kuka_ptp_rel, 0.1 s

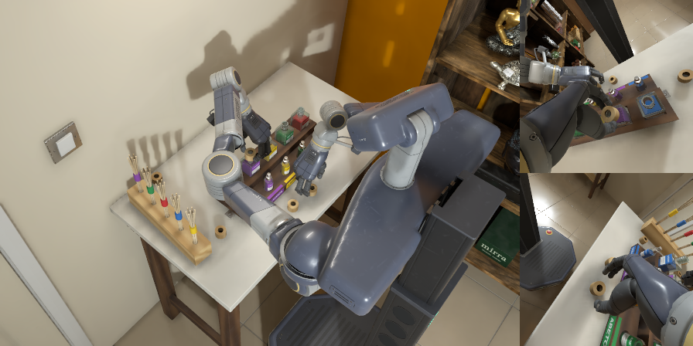R joints 72 64 -98 121 83 -75 -42, 312 -157 47, 0 -14 -99, 1 99 -14, 56, tips 15 12 124, 24 82 126, 7 82 125, -10 41 66, -22 39 60. L joints -15 89 -85 31 111 -110 -119, 481 -71 140, 10 5 -99, 98 17 10, 29, tips 16 -23 124, 24 -67 126, 7 -67 125, -10 -43 56, -22 -42 51. Torso joints 532. Base. Camera -169 692 1382, 38 -47 -80, -77 -64 1

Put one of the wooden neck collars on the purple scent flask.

R: GRIP(55.7)
L: PTP_REL {A1 2.01, A2 -0.43, A3 0.92, A4 2.60, A5 0.28, A6 2.27, A7 5.07}
L: GRIP(40.9)
L: SET_thumb({thumb_x -0.1, thumb_y 4.5, thumb_z -0.1})
L: SET_index({index_x -0.1, index_y -6.2, index_z -0.1})
L: SET_middle({middle_x 0.0, middle_y -5.2, middle_z -0.1})
L: SET_ring({ring_x 0.4, ring_y 0.6, ring_z 2.0})
